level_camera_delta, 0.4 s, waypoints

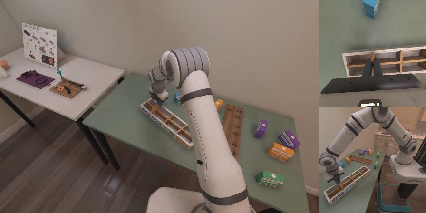R -1 683 643, 6 100 6, 69 0 -72, 7. Base. Camera 1588, 0 74 67, 100 0 0

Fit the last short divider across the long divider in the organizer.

R500502498500500500493 B500500500
